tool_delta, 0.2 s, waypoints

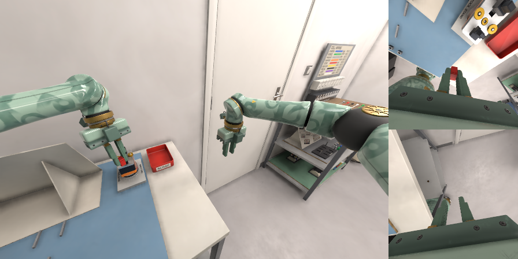R 148 373 432, 0 100 0, 87 0 49, 27. L -234 295 303, 20 97 -16, 60 1 80, 14. Base. Head -8 31. Camera 498, 0 52 86, 100 0 0

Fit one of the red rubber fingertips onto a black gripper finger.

R500500500 L526526495491500469493 B500500500
